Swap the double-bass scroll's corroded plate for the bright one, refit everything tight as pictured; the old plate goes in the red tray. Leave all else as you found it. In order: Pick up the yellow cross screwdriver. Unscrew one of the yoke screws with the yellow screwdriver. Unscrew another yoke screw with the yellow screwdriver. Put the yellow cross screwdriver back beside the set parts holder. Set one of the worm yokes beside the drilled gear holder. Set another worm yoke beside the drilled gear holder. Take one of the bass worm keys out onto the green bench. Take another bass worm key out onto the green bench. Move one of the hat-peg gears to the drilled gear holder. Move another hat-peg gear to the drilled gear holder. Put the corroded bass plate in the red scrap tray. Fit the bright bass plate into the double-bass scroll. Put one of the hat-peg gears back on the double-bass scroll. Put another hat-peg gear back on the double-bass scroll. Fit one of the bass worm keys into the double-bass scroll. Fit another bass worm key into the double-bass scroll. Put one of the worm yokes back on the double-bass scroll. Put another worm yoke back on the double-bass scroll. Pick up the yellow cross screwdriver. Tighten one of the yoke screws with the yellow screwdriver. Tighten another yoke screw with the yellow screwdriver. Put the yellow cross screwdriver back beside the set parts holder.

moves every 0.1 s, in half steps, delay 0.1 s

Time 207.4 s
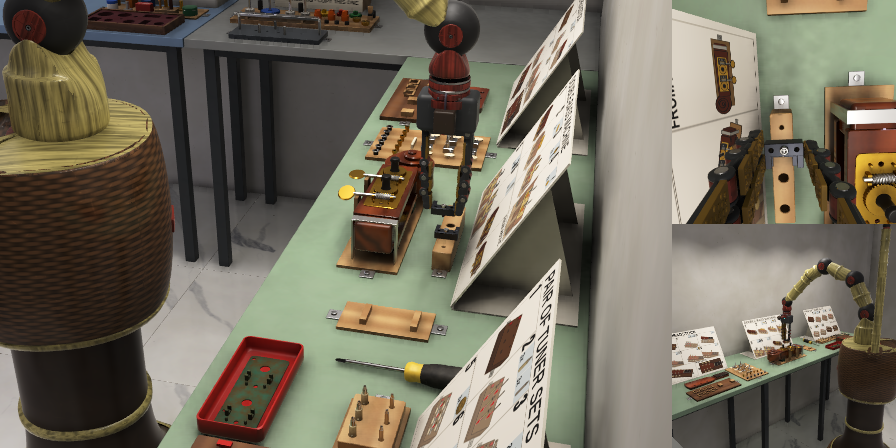C528 R542665578500600500403500526039e461528591

R455468571
R442480587
R437484595
R441488588
R451494574502498501500
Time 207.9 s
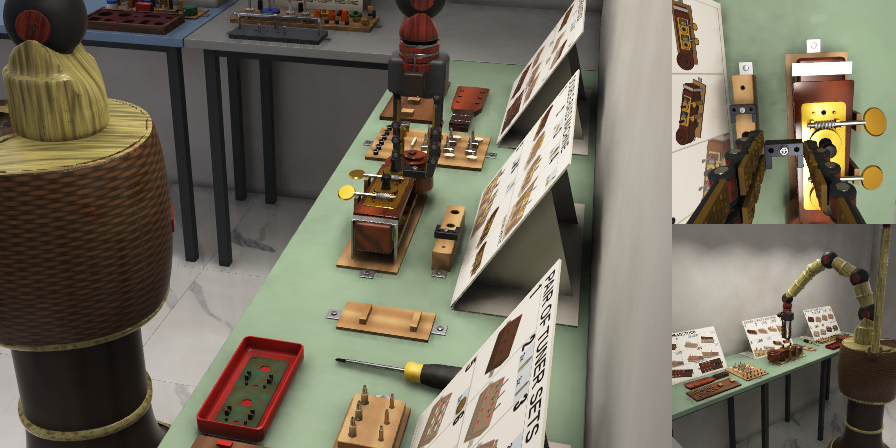C528 R530657597500600499403500526039e451518601

R466508552
R477522533
R489532515
R495532504
R498518499
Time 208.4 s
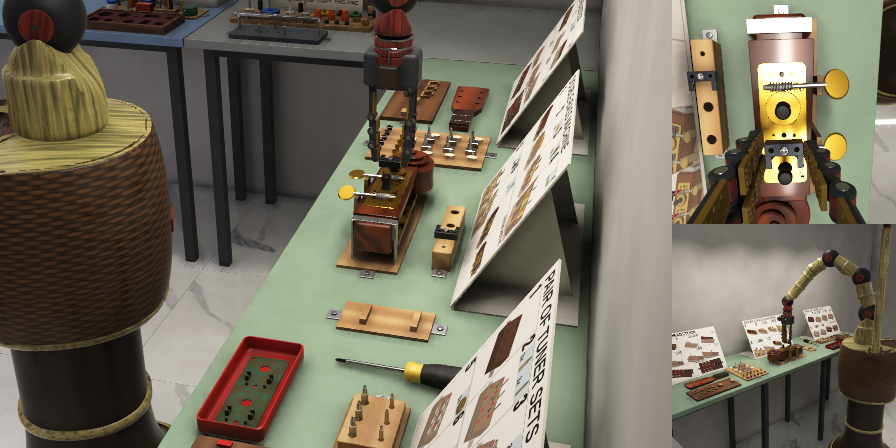C528 R522661610500600500403500525039e448517606

hold
R497496498
hold
hold
hold
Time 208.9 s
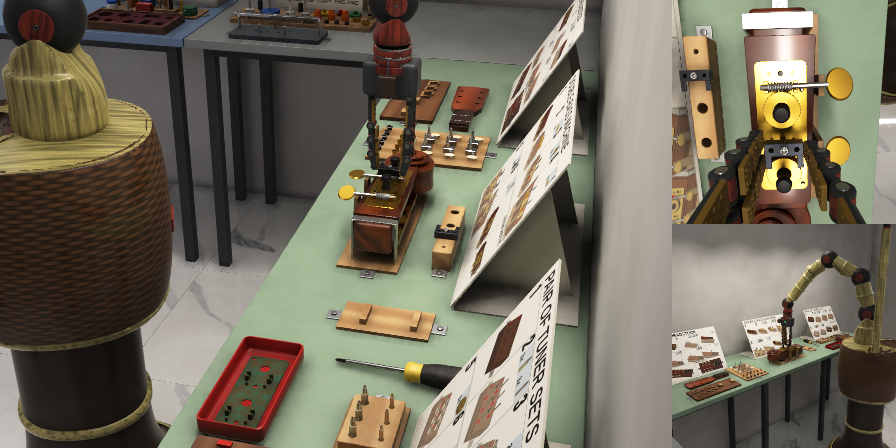C528 R522664610500600500403500525039e449518606

R501496498
R499496497
hold
hold
hold
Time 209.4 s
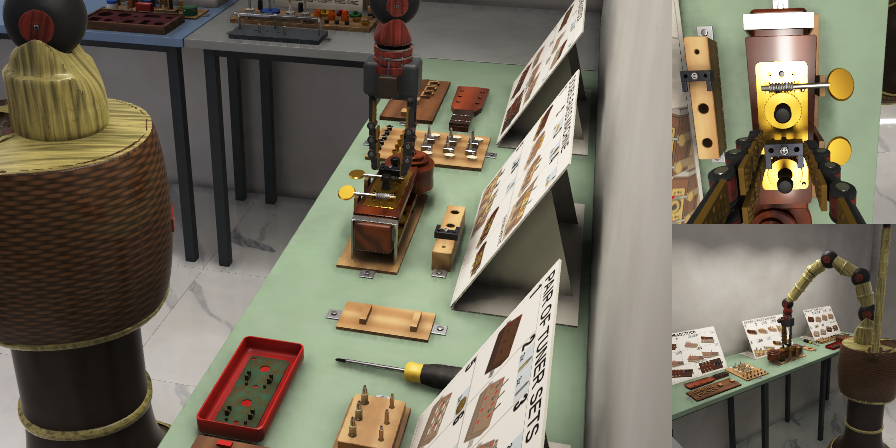C528 R522664610500600500403500525039e449518606

R498506499500502500500
R498516499
R498518499
R498510499
R498504499
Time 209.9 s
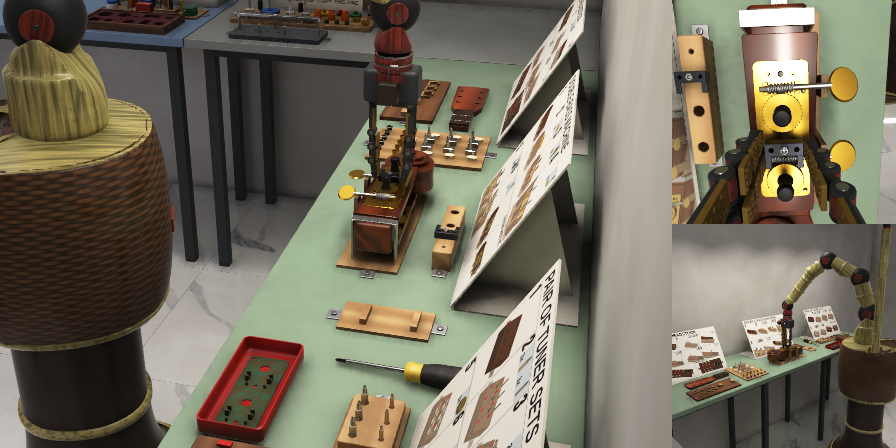C528 R522667610499600500403499526039e451520606

R498502499
hold
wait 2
R498500499
R498502499501502498510
R498500499501502498507
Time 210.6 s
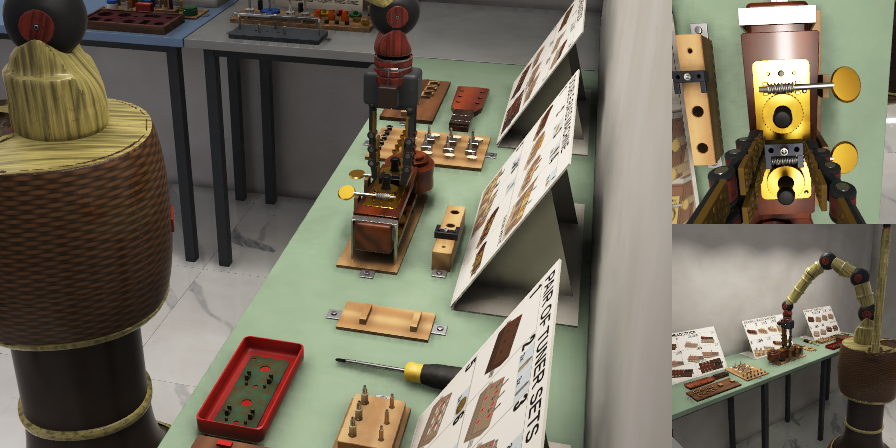C528 R522668610499600500403500526039e452521606

R498498499500500500500
hold
hold
hold
R497492498
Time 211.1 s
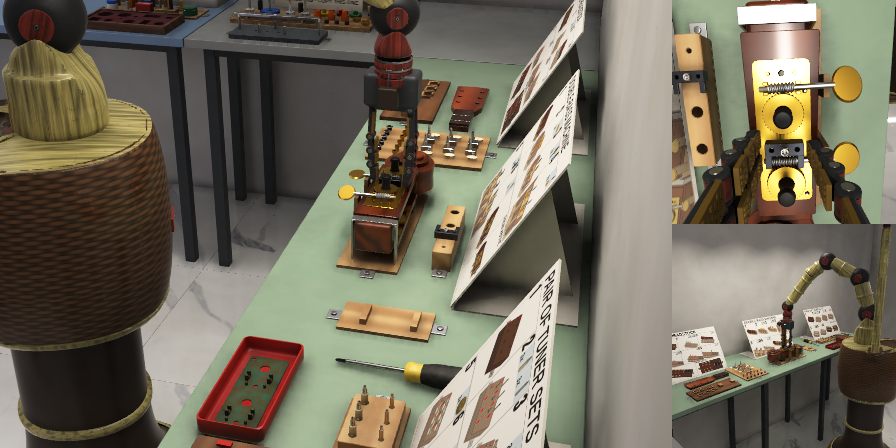C528 R523669610500600500404500526047e452521606

R497476498
R500460496
R509452489
R517458478
R534474460
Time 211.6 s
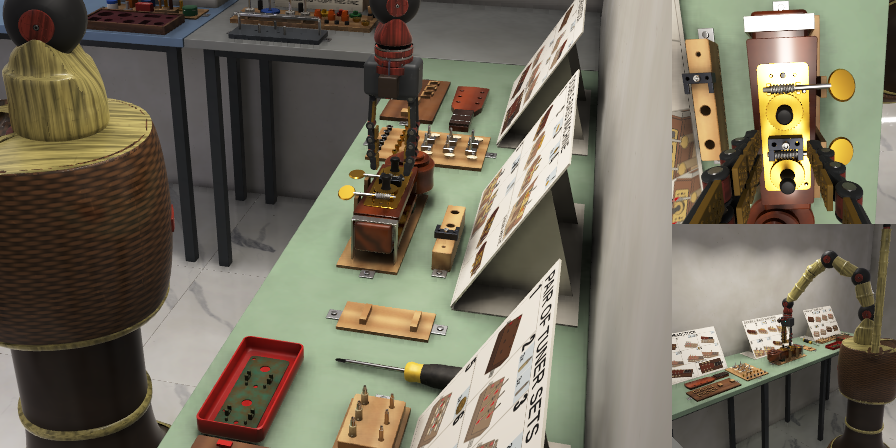C528 R523663609500600500404500526046e449518606

R550492441
R563502425
R570506418
R563510425
R550516441
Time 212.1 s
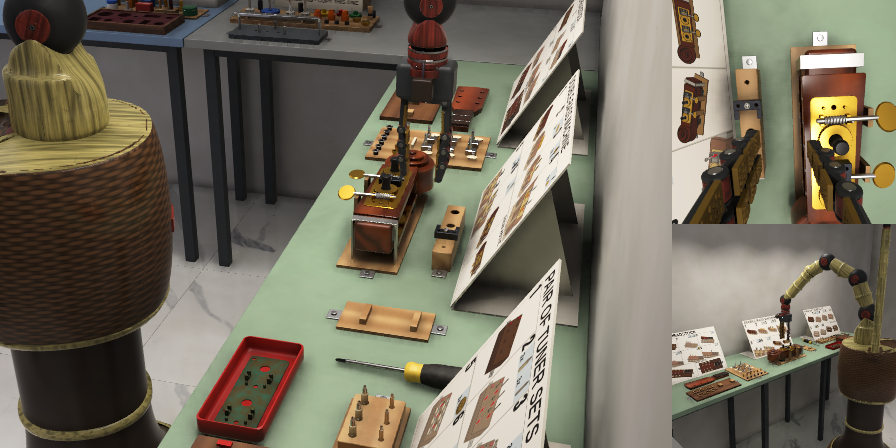C528 R537661593499600501404499526046e457523598

R531532462
R516546479
R504550493
R501540498499498497500
R497520501
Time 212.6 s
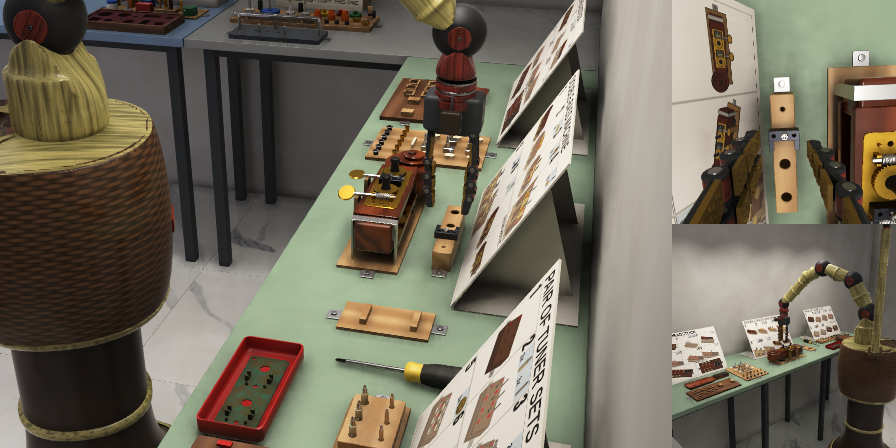C528 R545671583499600501404499526046e465533593

hold
R496496502498500499500
hold
hold
hold
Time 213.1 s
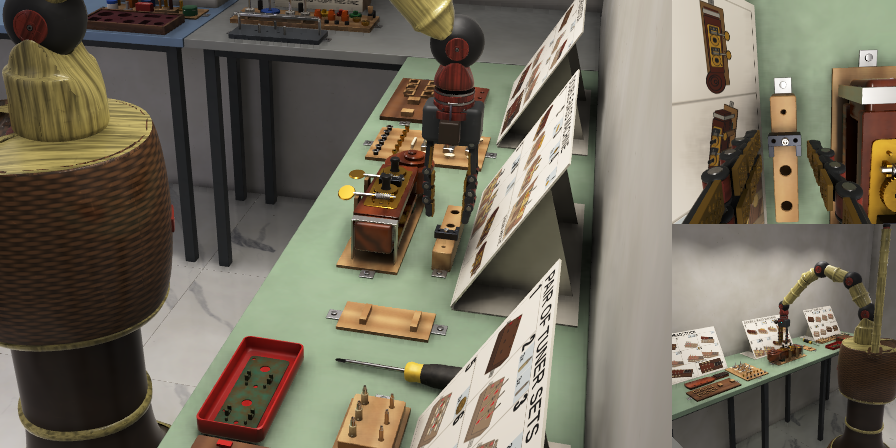C528 R545673583500600500403500526046e466534593

hold
hold
R496496502
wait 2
R497496501
hold
R497504501
R497518501
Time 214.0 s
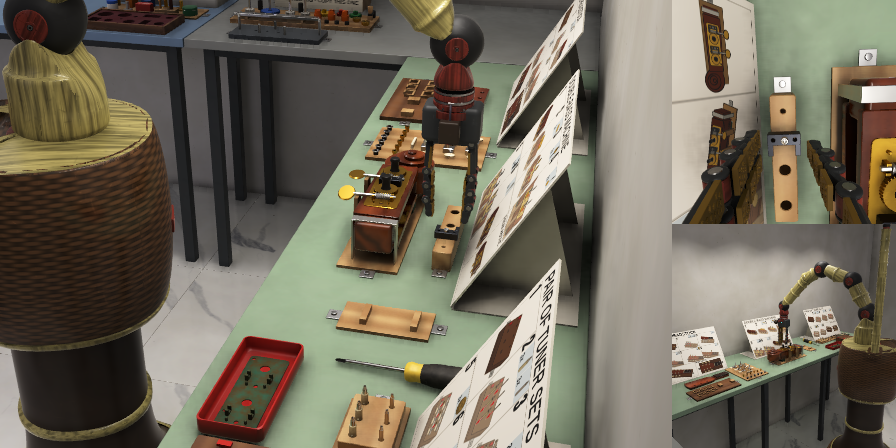C528 R545673583500600500403500525046e466534593

R497528501
R500528500
R500522500
R497514501
R497504501
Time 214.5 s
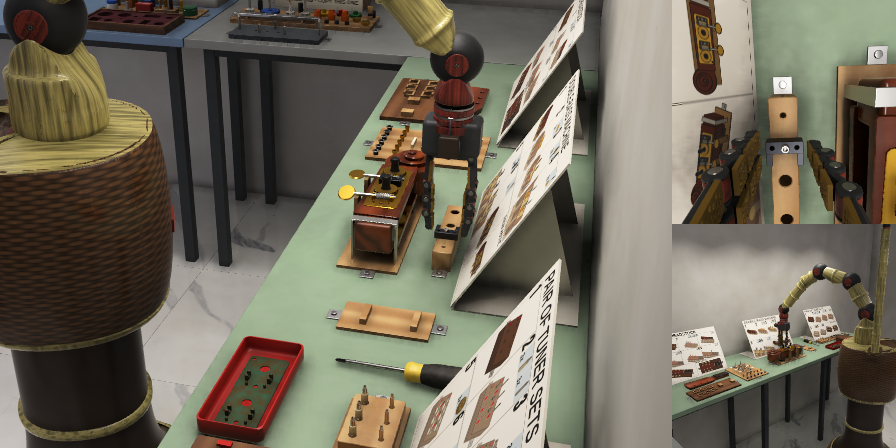C528 R545680583499600500403500525046e469538593

hold
hold
R497496501500500500486
hold
hold
hold
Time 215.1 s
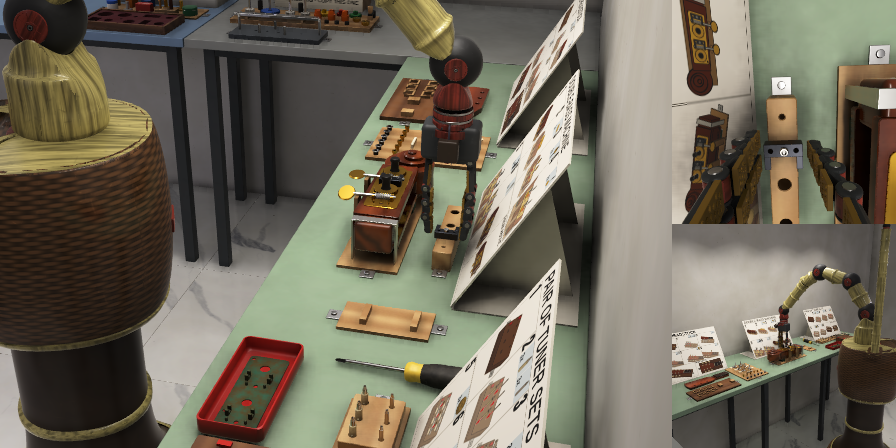C528 R545681583500600500403500526046e469539593

hold
hold
hold
hold
R499496502500500500504
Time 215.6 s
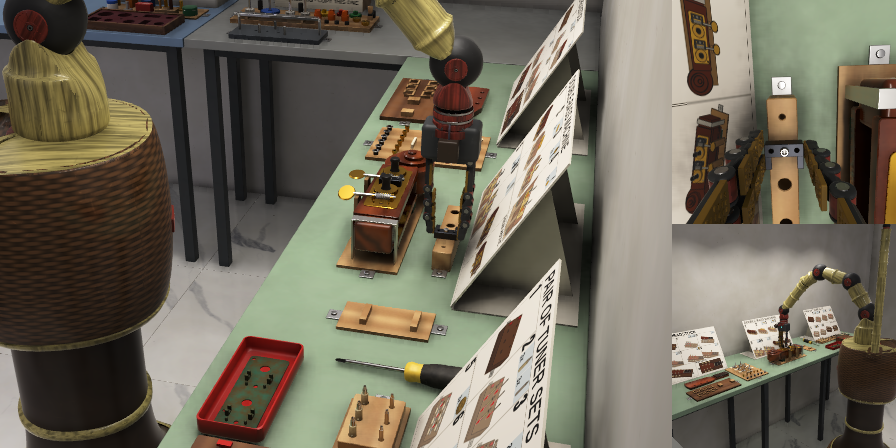C528 R545681583500600500403500526039e469539593

hold
hold
hold
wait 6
R497476501
R496454500
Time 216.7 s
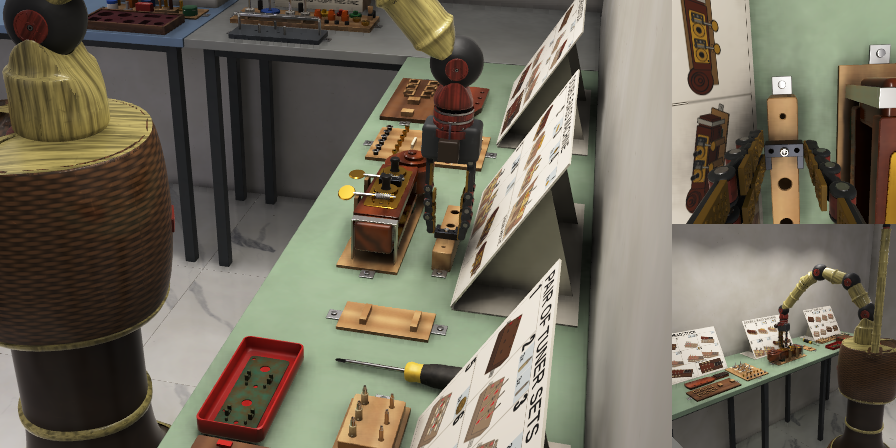C528 R545681583499600500403499526039e469539593

R490428501
R479420504
R465424510
R444442517
R418464523
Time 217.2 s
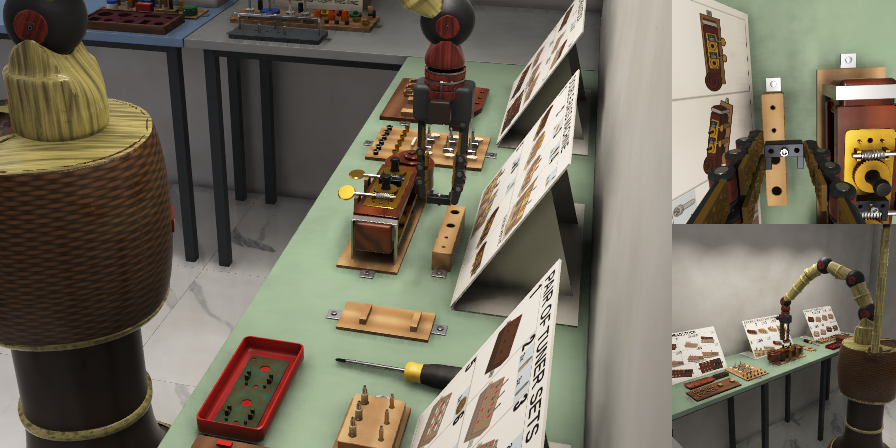C528 R540664585500600500403500526039e461527594

R403478525
R408490524
R427498519
R455512511
R476522505
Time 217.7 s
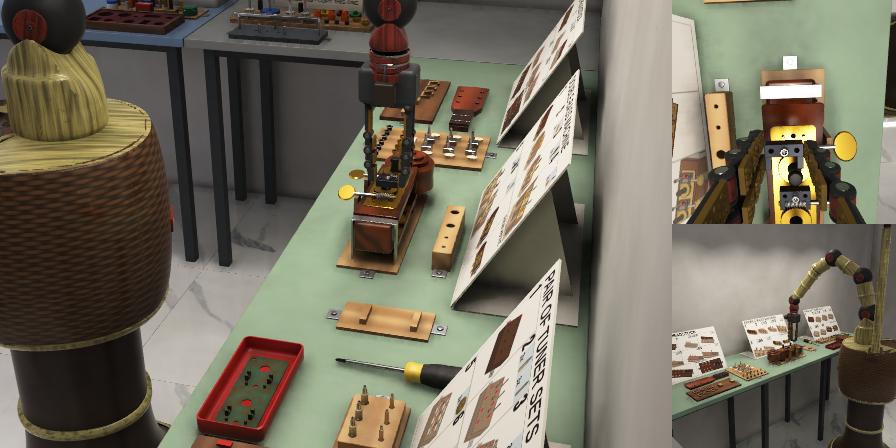C528 R519661591500600500403500526039e446516597

R492516502
hold
hold
hold
hold
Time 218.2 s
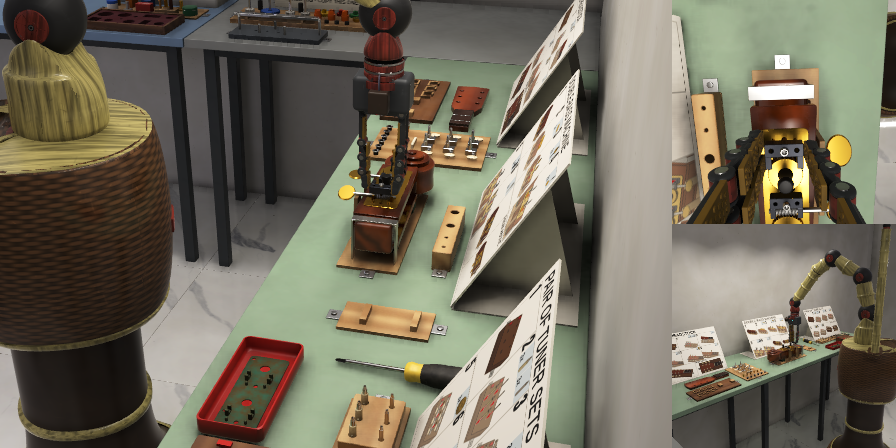C528 R517664591499600500403499526039e447517598

hold
R498508499
R497518498
R496518500501500498500
R497510501
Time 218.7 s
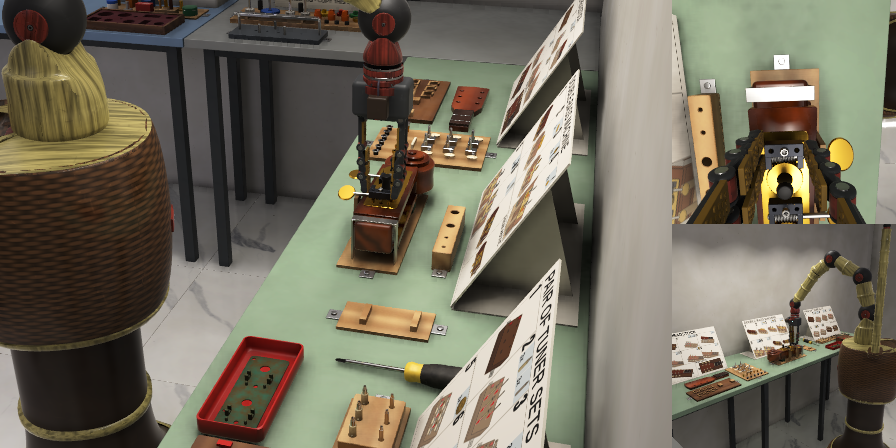C528 R517667591499600500403499526039e448518597

R497504501
R498502499
R498500499
hold
hold
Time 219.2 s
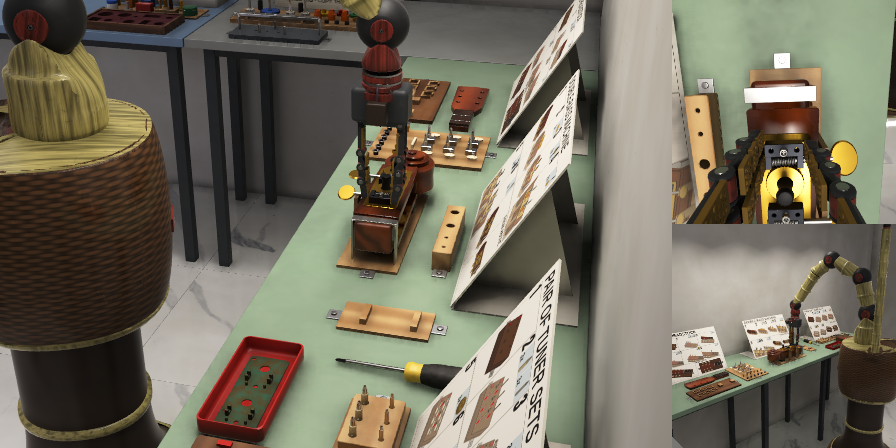C528 R517668591500600500403500526039e449519597

hold
R497498501
R497500501500500500510
R498500499500500500507
hold
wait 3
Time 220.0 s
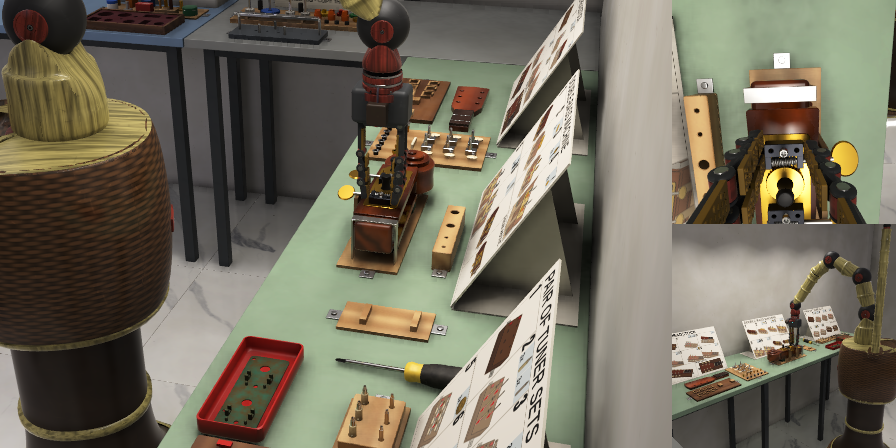C528 R517669591500600500403500526042e449519597

R497492501
R497474501
R498454499
R500434491500496500500
R500428479500492500503
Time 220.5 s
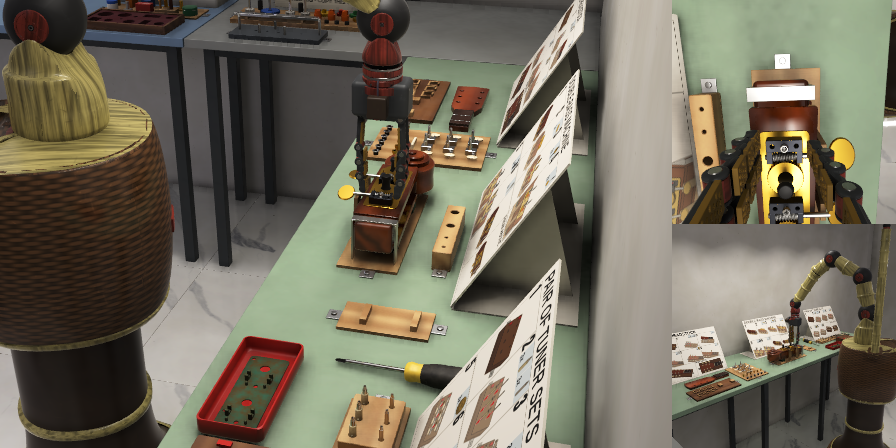C528 R517664591500600500403500526046e446517597

R507442460500482500500
R511462435499472502500
R518482407499460502500
R523492387499450502500
R524498376498444499500
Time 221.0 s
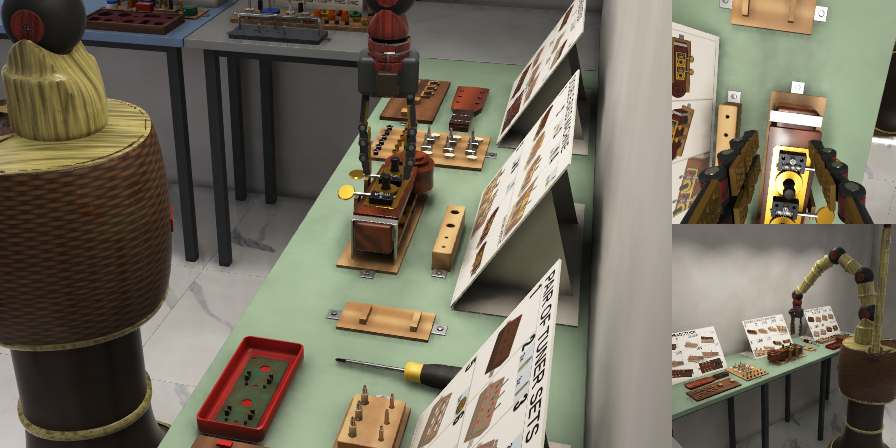C528 R520652578500600500400500505049e442513592

R524498373498442499500
R524496373498442499500
R524496373497442501500
R524498373496442500500
R525496374497444498500
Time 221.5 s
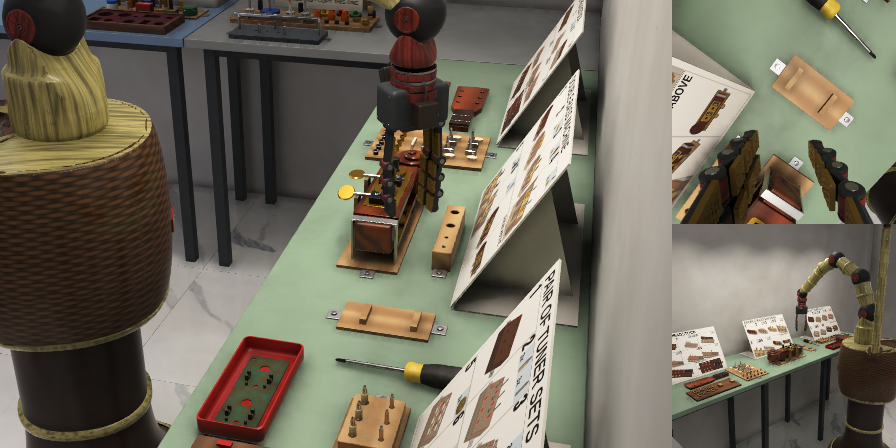C528 R526652544500600501411500454049e448519576

R524496376498444499500
R524496376498442499500
R523502382497444498500
R522510393497450498500
R516528415497462498500
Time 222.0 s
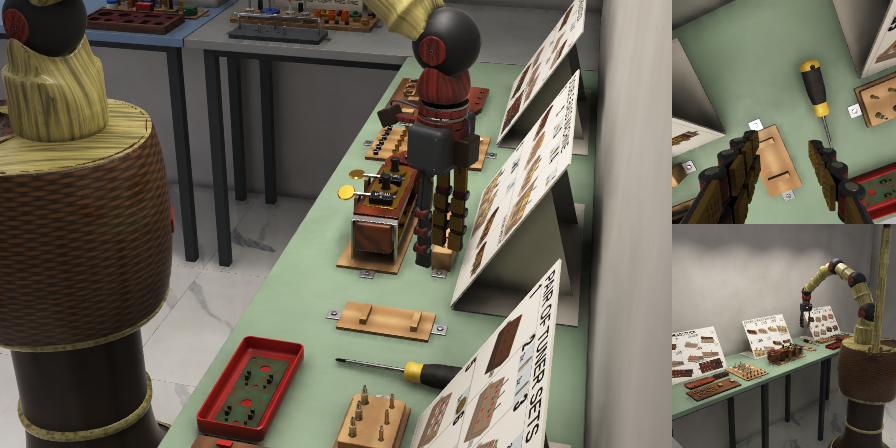C528 R533653511500600501445501416049e454531559

R511548440498472499500
R505572466497482501500
R502584485
R501574498497498498500
R498552503
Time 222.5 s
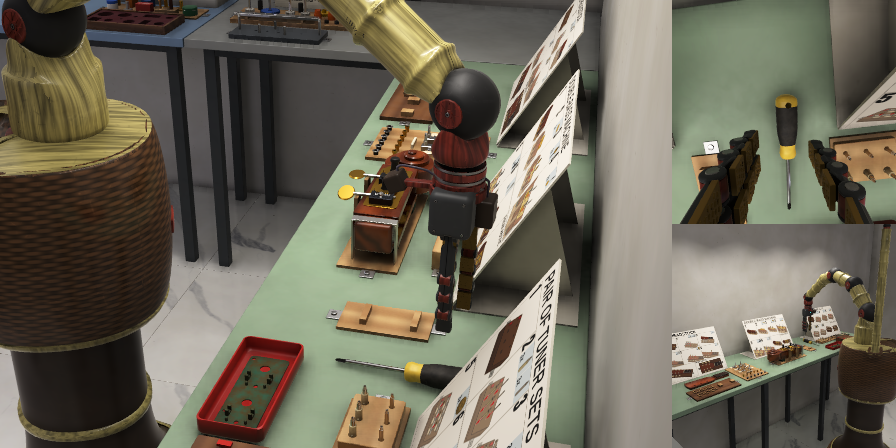C528 R535668496499600501466501406049e461546548

R497524505
hold
hold
hold
hold
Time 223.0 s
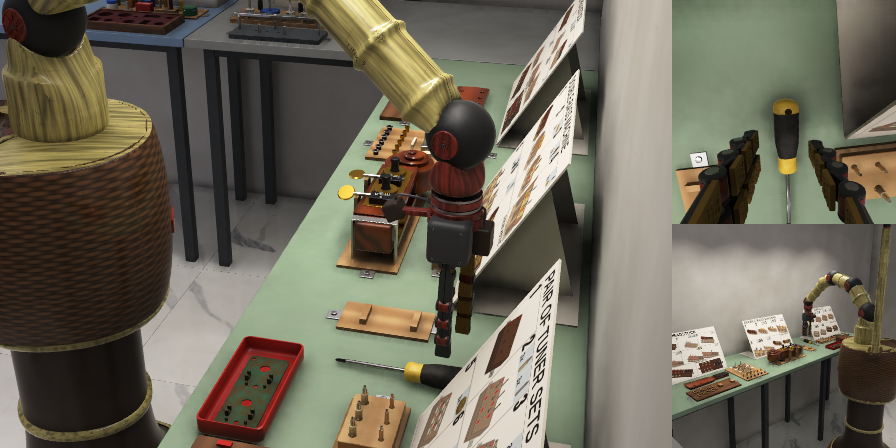C528 R535675496500600500466500406049e462550548

hold
R496512500500500500496
R494528499
R492548498500502500500
R494556499
R495552502
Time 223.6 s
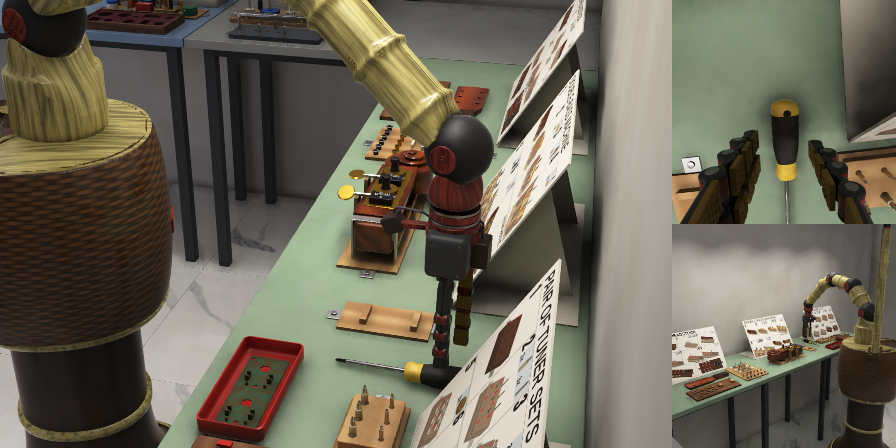C528 R535681495500600500466500406049e463554546

R496534502
R498516503
R496508502
hold
R497498501
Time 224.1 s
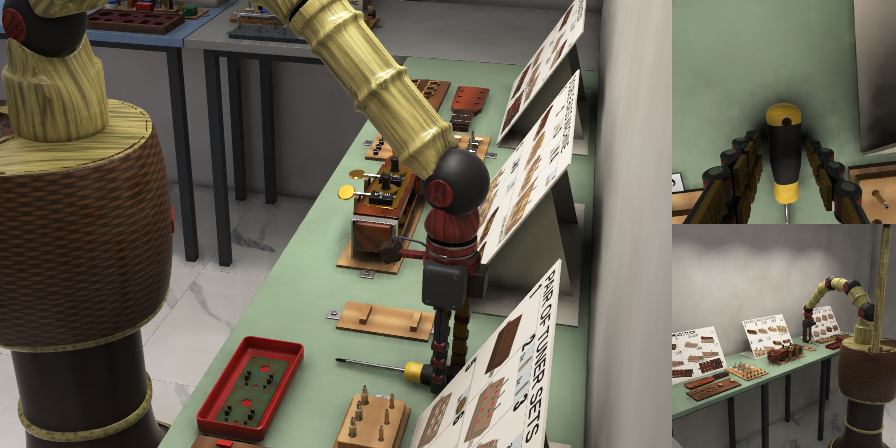C528 R534691495500600500466500406045e465559545

R499496502500500500481
hold
hold
hold
hold
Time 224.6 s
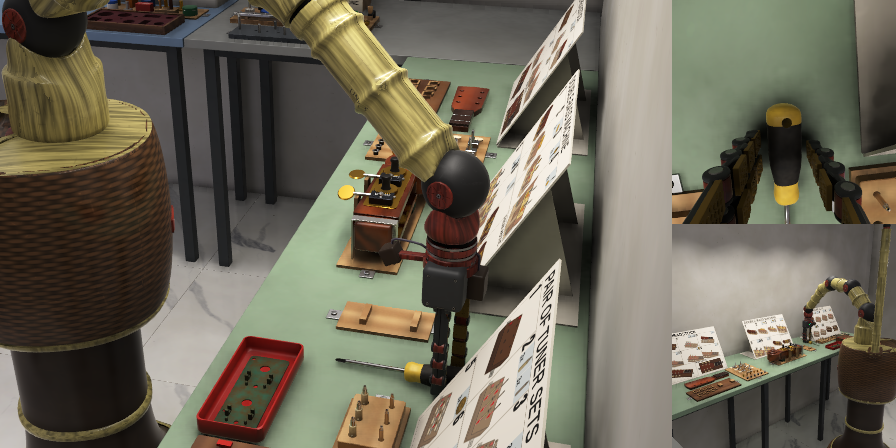C528 R534691495500600500466500406044e465559545

hold
hold
hold
hold
hold
R497474501
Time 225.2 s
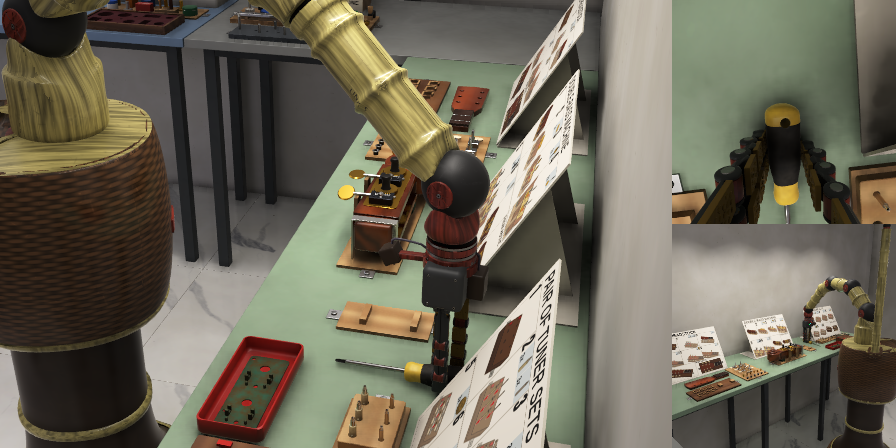C528 R534691495500600500466500406032e465559545

R497448501
R497412501
R496392502
R497376501
R498378503
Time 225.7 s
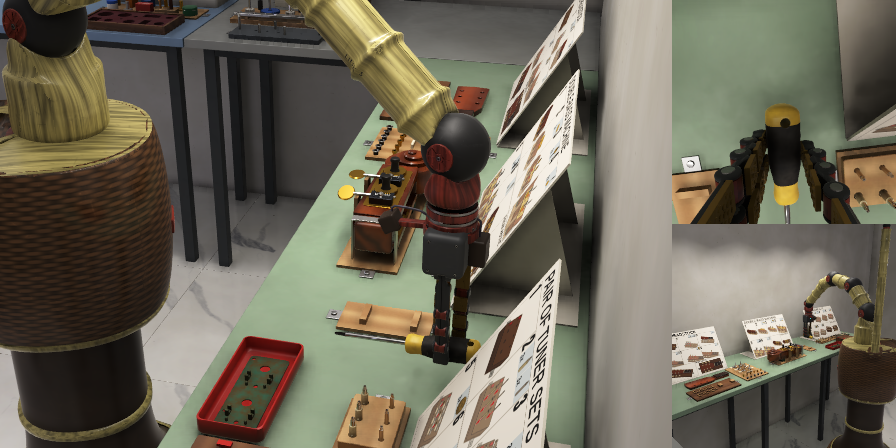C528 R534676495500600500466500406032e461549547

R499396513501496498500
R500422528499490497500
R502450554498480495500
R507466577499470490500
R508480603499460486500
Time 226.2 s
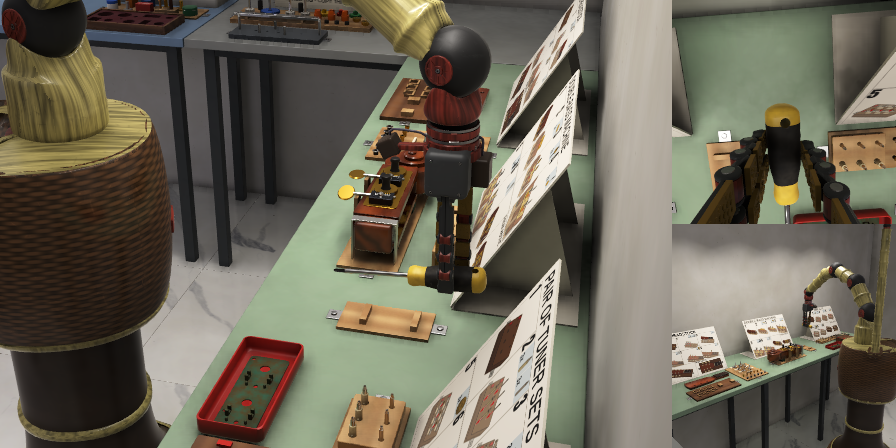C528 R535653501503600499473500404032e455534554

R510484621498452483500
R509486629499450481500
R508486631504450481500
R509486629506450481500
R509488629508448482500
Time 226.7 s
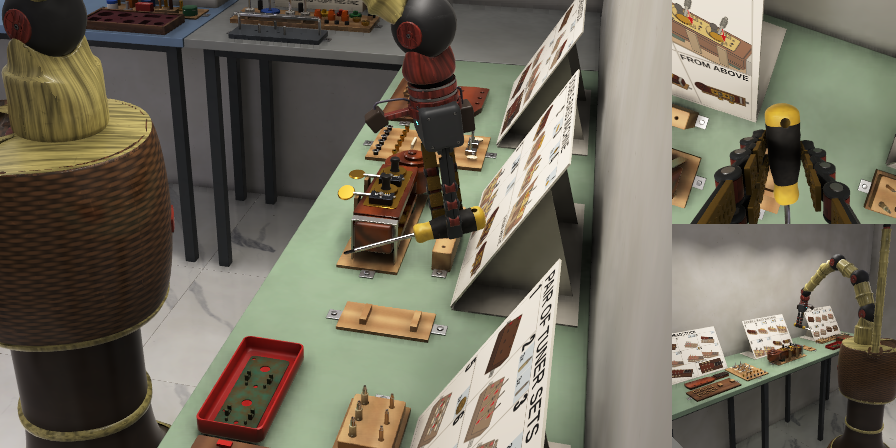C528 R539650532519598502514499401032e448522570

R510486632508448482500
R510486632510448483500
R510486632512448484500
R508488631515448486500
R510486632515448486500
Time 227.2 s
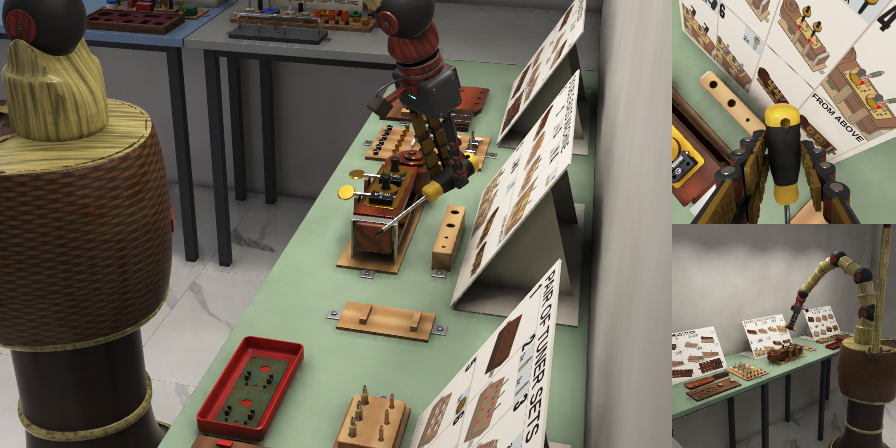C528 R542648566529594519557499418032e444517581

R510486632517448487500
R510484632519448488500
R507486630520450489500
R509488618519454490500
R509494602521460491500
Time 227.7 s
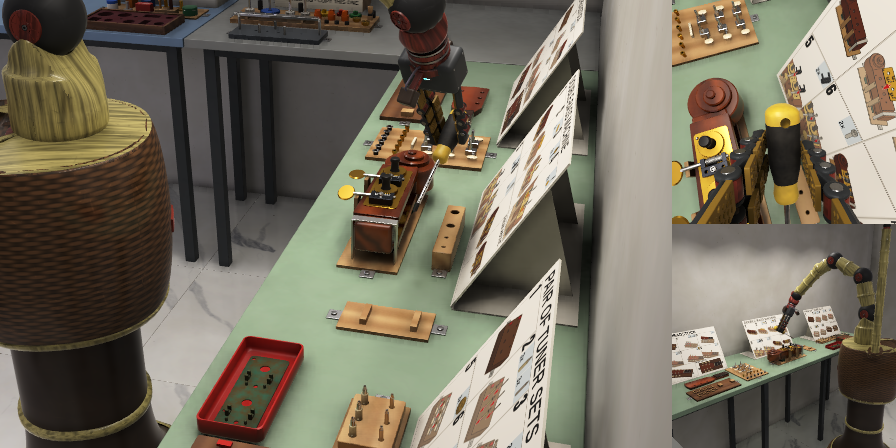C528 R546645600525586545588500452032e448520588

R517506572528470491500
R524518543535482490500
R528526516538490489500
R525526500535496490500
R516516495522500494500
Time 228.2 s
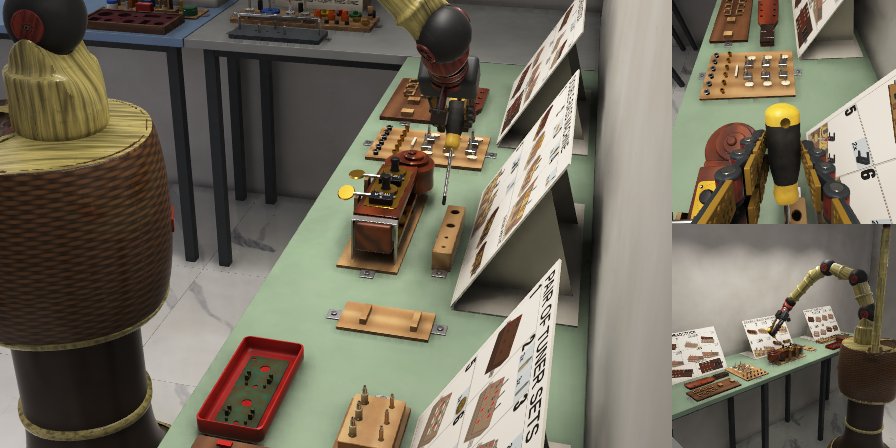C528 R551649617518570569597500474032e459533586

hold
hold
hold
R495508493
R495520484
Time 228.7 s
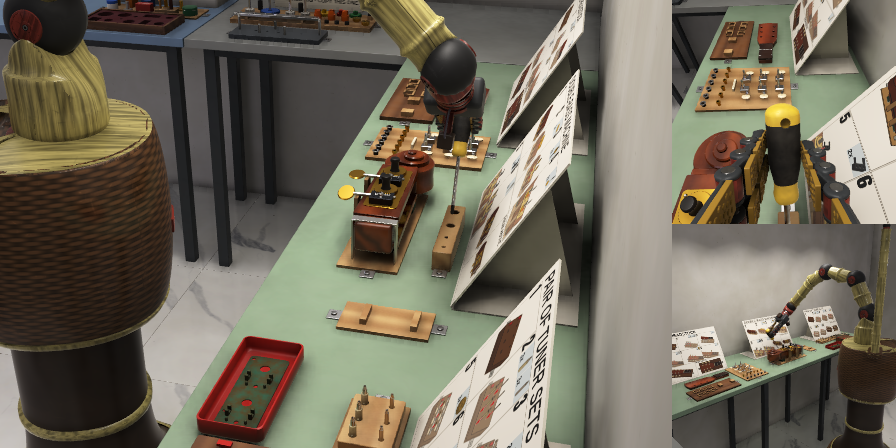C528 R554651616520562575597500474032e462538583

R493526480497500501500
R493520480493500501500
R490502476479500504500
R489484471460500510500
R487470463441500515500
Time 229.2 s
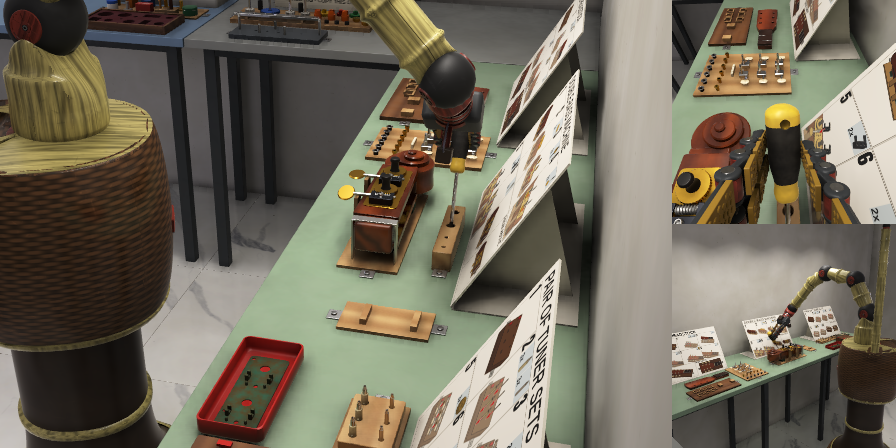C528 R552656611519567572597500475032e462539582

R485466453430500518500
R485468445426500518500
R486472444426502518500
R488478452437502515500
R494484462450500511490
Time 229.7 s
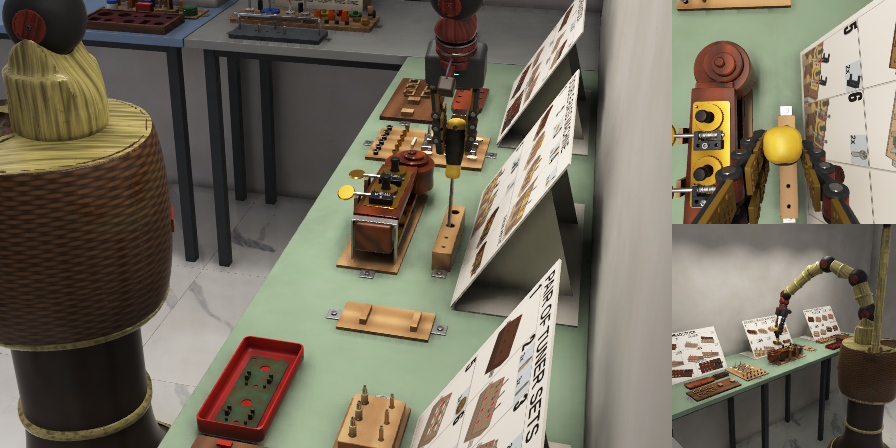C528 R548650599506597524597500475031e457525594

R497490477471500507500
hold
R498494496496500500500
hold
hold
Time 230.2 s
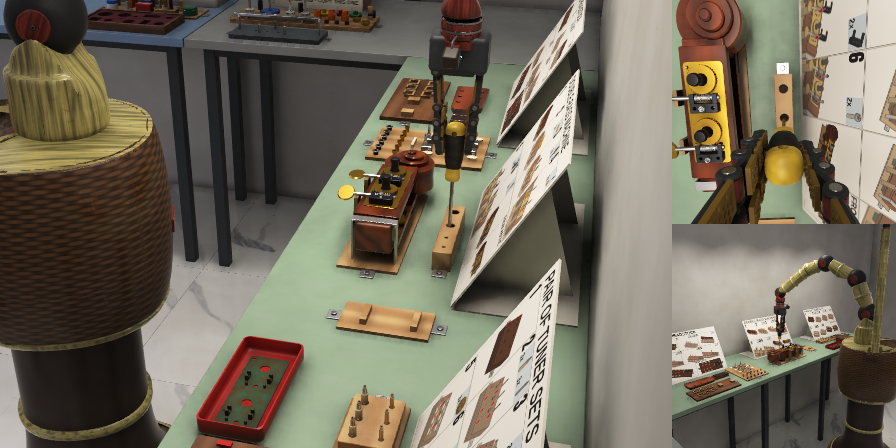C528 R548648594500600501597500474031e457524599

hold
hold
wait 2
R497496498
hold
hold
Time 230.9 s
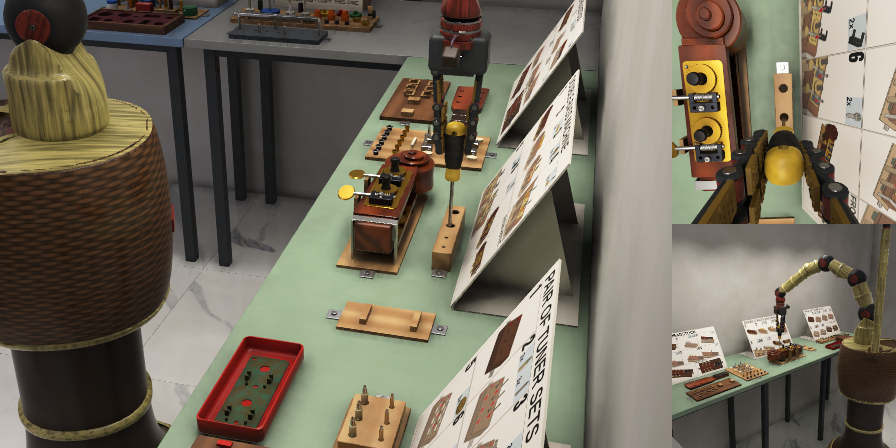C528 R548648594500600501597500475031e457524599

hold
R498484499
R498470499
R497462498
R495468497
R496480500
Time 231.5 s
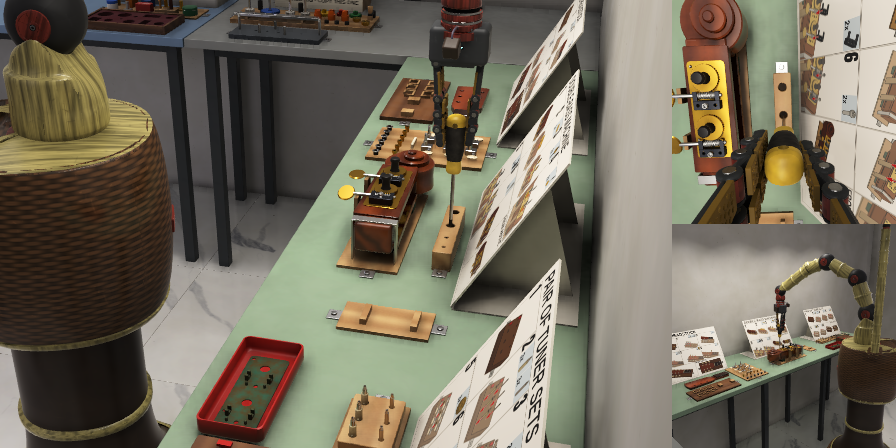C528 R548644593500600500597500475031e455522599

hold
hold
hold
R497478501
R496456500
